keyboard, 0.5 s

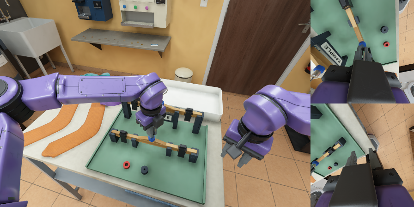R 234 427 215, 0 100 0, 77 0 -63, 39. L -14 472 336, 0 100 0, -74 0 -67, 7. Base. Camera 606, 0 69 72, 100 0 0

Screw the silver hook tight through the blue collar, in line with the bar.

L> e56 x7
